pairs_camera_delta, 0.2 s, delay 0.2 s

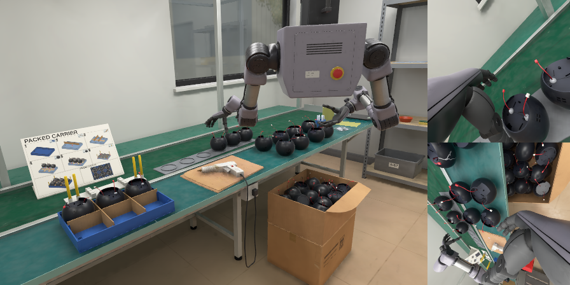R 628 -162 1640, -99 -13 -4, -13 94 31, 88, tips 15 -5 124, 25 98 125, 5 98 126, -15 98 122, -38 95 107. L 29 -84 1841, -16 96 24, 70 28 -66, 96, tips 15 24 117, 27 -118 116, 5 -119 118, -17 -119 114, -42 -114 95. Base. Camera 605, -4 -95 -29

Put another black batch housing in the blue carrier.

R: position x=+0 y=+0 z=+0 grip=+1 thumb thumb_x=+0 thumb_y=+0 thumb_z=+0 index index_x=+0 index_y=+0 index_z=+0 middle middle_x=+0 middle_y=+0 middle_z=+0 ring ring_x=+0 ring_y=+0 ring_z=+0 little little_x=+0 little_y=+1 little_z=-1 | L: position x=+3 y=+63 z=+19 rotation rx=-0.1 ry=+0.1 rz=+0.0 thumb thumb_x=+0 thumb_y=+1 thumb_z=-1 index index_x=+0 index_y=+0 index_z=+0 middle middle_x=+0 middle_y=-1 middle_z=+0 ring ring_x=+0 ring_y=+0 ring_z=+0 little little_x=+0 little_y=+0 little_z=+0 | base forward=+0 left=+0 turn_left=+0.0
